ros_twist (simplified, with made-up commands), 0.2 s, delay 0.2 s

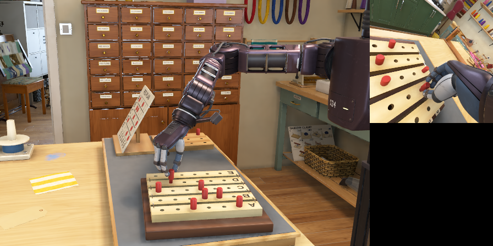R 566 17 111, 0 0 -100, 86 51 0, 13, tips 12 26 104, 20 54 105, 5 48 104, -9 35 50, -18 34 45. Base. Camera 683 905 480, -16 -95 -27, -99 16 2

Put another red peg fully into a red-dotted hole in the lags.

twist: {linear: {x: 0.004, y: 0.000, z: 0.004}, angular: {x: 0.00, y: 0.00, z: 0.00}}
gripper: {position: 0.016}
thumb: {thumb_x: 0.000, thumb_y: 0.000, thumb_z: 0.000}
index: {index_x: 0.000, index_y: 0.000, index_z: 0.000}
middle: {middle_x: 0.000, middle_y: 0.010, middle_z: 0.001}
ring: {ring_x: 0.000, ring_y: 0.000, ring_z: 0.005}
little: {little_x: 0.000, little_y: 0.000, little_z: 0.000}
cmd_vel: {linear: {x: 0.000, y: 0.000}, angular: {z: 0.00}}
